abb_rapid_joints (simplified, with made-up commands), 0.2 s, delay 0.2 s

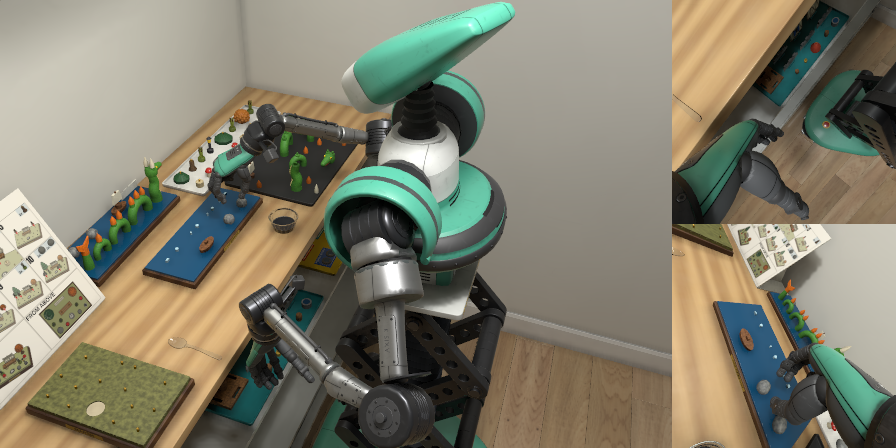R joints 40 35 -38 114 41 -80 11, 496 -94 103, 5 -6 -100, 81 59 1, 30, tips 15 24 124, 24 69 126, 7 69 125, -10 39 65, -22 40 58. L joints -34 44 9 140 45 -95 13, 181 268 -28, -61 10 -78, -74 26 61, 96, tips 15 12 123, 21 -106 124, 4 -106 125, -13 -107 122, -28 -104 102. Torso joints 291. Base. Camera -190 1032 1035, 27 -74 -62, -94 -35 1
T_ROB_R: MoveAbsJ [40.1,35.0,-37.7,114.0,41.2,-79.7,11.1], v10, fine, tool0;
T_ROB_R: g_MoveTo 29.8;
T_ROB_R: Set_thumb [15.1,24.4,124.2];
T_ROB_R: Set_index [23.6,69.3,125.5];
T_ROB_R: Set_middle [6.6,69.1,125.4];
T_ROB_R: Set_ring [-9.5,39.3,65.3];
T_ROB_R: Set_little [-21.6,39.7,58.4];
T_ROB_L: MoveAbsJ [-34.3,44.5,8.8,140.1,44.9,-94.6,12.9], v10, fine, tool0;
T_ROB_L: g_MoveTo 96.0;
T_ROB_L: Set_thumb [15.0,12.0,123.1];
T_ROB_L: Set_index [21.1,-105.7,124.2];
T_ROB_L: Set_middle [4.0,-106.2,125.3];
T_ROB_L: Set_ring [-12.6,-106.9,121.5];
T_ROB_L: Set_little [-28.2,-104.4,102.2];
Set_torso [290.8];
Set_base [0.0,0.0,0.0];

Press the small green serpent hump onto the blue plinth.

T_ROB_R: MoveAbsJ [39.8,47.0,-30.9,110.3,67.7,-77.1,-24.3], v300, fine, tool0;
T_ROB_R: g_MoveTo 29.7;
T_ROB_R: Set_thumb [14.9,24.3,124.3];
T_ROB_R: Set_index [23.4,69.6,125.5];
T_ROB_R: Set_middle [6.6,68.4,125.3];
T_ROB_R: Set_ring [-9.5,40.3,65.8];
T_ROB_R: Set_little [-20.7,38.8,59.7];
Set_base [0.0,0.2,0.0];
